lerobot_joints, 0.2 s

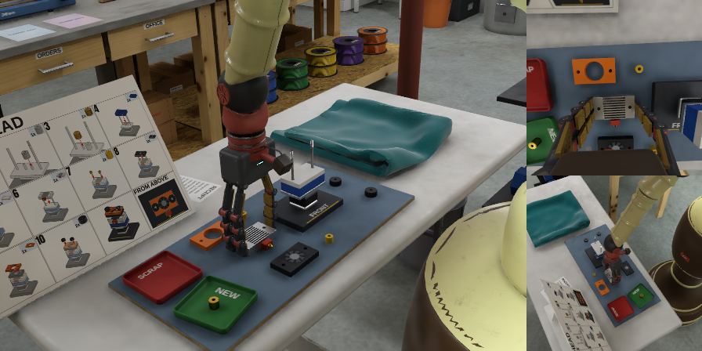R joints 16 33 36 86 0 25 -11, 571 -157 30, 0 0 -100, -11 -99 0, 77. Torso joints 248. Camera 4 551 631, 53 -70 -47, -81 -58 -6
{"j1.pos": 16.3, "j2.pos": 33.0, "j3.pos": 36.2, "j4.pos": 85.8, "j5.pos": 0.5, "j6.pos": 24.5, "j7.pos": -10.7, "grip.pos": 59, "t1.pos": 248.0}

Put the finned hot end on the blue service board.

{"j1.pos": 16.3, "j2.pos": 33.0, "j3.pos": 36.2, "j4.pos": 85.8, "j5.pos": 0.5, "j6.pos": 24.5, "j7.pos": -10.5, "grip.pos": 69, "t1.pos": 248.0}
